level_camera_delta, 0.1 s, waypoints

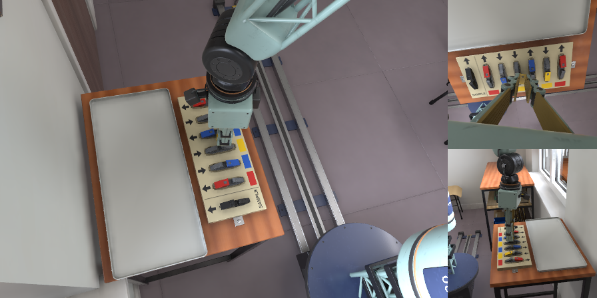R 95 733 364, 8 100 4, 0 -4 100, 15. Base. Camera 805, 12 91 40, 99 -13 0

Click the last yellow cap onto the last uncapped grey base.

R514505492497473497485 B500500500
